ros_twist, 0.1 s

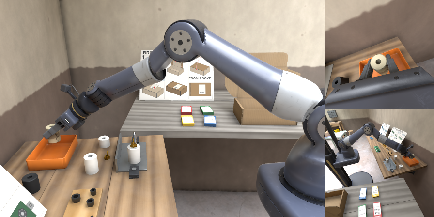R 768 -353 893, 81 -10 -58, -13 -99 -1, 38. Base. Camera 482 437 1253, -11 -93 -35, -99 13 -1

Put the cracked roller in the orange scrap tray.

twist: {linear: {x: -0.017, y: 0.007, z: -0.050}, angular: {x: 0.00, y: 0.00, z: 0.00}}
gripper: {position: 0.029}
cmd_vel: {linear: {x: 0.000, y: 0.000}, angular: {z: 0.00}}
